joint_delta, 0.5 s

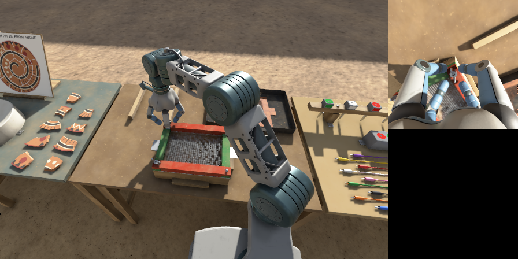R joints 2 -54 39 66 1 75 121, 525 370 112, 0 0 -100, 34 -94 0, 45, tips 0 -31 157, 29 0 157, 0 33 157, -29 0 157. Torso joints 520. Base. Head 9 50. Camera 17 176 688, 64 10 -77, 16 -99 0

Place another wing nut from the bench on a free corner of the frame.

R678356362652497483227495t500502500i500500500m500497500r500500500 B500500500
